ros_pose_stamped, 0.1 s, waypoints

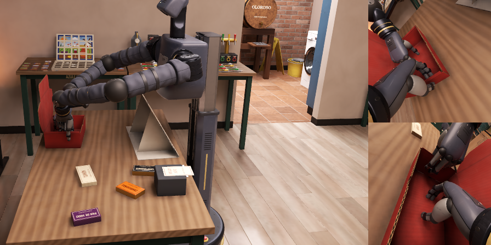R 555 -146 18, 0 -1 -100, 46 89 -1, 41, tips 15 16 125, 24 72 125, 6 73 125, -10 40 66, -21 39 60. L 553 -10 52, 4 17 -98, 21 96 18, 15, tips 16 -38 123, 23 -68 124, 6 -69 124, -10 -42 59, -21 -41 54. Base. Camera 679 1772 790, -34 -87 -35, -94 35 5
right_pose: {position: {x: 0.5547, y: -0.1459, z: 0.0176}, orientation: {x: 0.239, y: 0.971, z: -0.003, w: 0.002}}
right_gripper: {position: 0.0413}
right_thumb: {thumb_x: 0.0153, thumb_y: 0.0162, thumb_z: 0.1251}
right_index: {index_x: 0.0239, index_y: 0.0718, index_z: 0.1250}
right_middle: {middle_x: 0.0065, middle_y: 0.0730, middle_z: 0.1254}
right_ring: {ring_x: -0.0097, ring_y: 0.0404, ring_z: 0.0659}
right_little: {little_x: -0.0212, little_y: 0.0391, little_z: 0.0597}
left_pose: {position: {x: 0.5530, y: -0.0098, z: 0.0520}, orientation: {x: 0.106, y: 0.990, z: 0.089, w: 0.010}}
left_gripper: {position: 0.0148}
left_thumb: {thumb_x: 0.0160, thumb_y: -0.0384, thumb_z: 0.1228}
left_index: {index_x: 0.0228, index_y: -0.0679, index_z: 0.1243}
left_middle: {middle_x: 0.0064, middle_y: -0.0685, middle_z: 0.1239}
left_ring: {ring_x: -0.0096, ring_y: -0.0418, ring_z: 0.0592}
left_little: {little_x: -0.0214, little_y: -0.0407, little_z: 0.0538}
base: {forward: 0.0000, left: 0.0000, turn_left: 0.000}

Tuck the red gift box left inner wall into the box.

right_pose: {position: {x: 0.5518, y: -0.1474, z: 0.0002}, orientation: {x: 0.240, y: 0.971, z: 0.003, w: -0.003}}
right_gripper: {position: 0.0267}
right_thumb: {thumb_x: 0.0151, thumb_y: 0.0266, thumb_z: 0.1239}
right_index: {index_x: 0.0240, index_y: 0.0729, index_z: 0.1252}
right_middle: {middle_x: 0.0066, middle_y: 0.0703, middle_z: 0.1254}
right_ring: {ring_x: -0.0097, ring_y: 0.0404, ring_z: 0.0660}
right_little: {little_x: -0.0210, little_y: 0.0391, little_z: 0.0598}
left_pose: {position: {x: 0.5565, y: -0.0125, z: 0.0488}, orientation: {x: 0.106, y: 0.994, z: -0.020, w: -0.004}}
left_gripper: {position: 0.0000}
left_thumb: {thumb_x: 0.0180, thumb_y: -0.0600, thumb_z: 0.1138}
left_index: {index_x: 0.0228, index_y: -0.0599, index_z: 0.1225}
left_middle: {middle_x: 0.0062, middle_y: -0.0597, middle_z: 0.1215}
left_ring: {ring_x: -0.0106, ring_y: -0.0428, ring_z: 0.0572}
left_little: {little_x: -0.0213, little_y: -0.0412, little_z: 0.0522}
base: {forward: 0.0000, left: 0.0000, turn_left: -0.001}
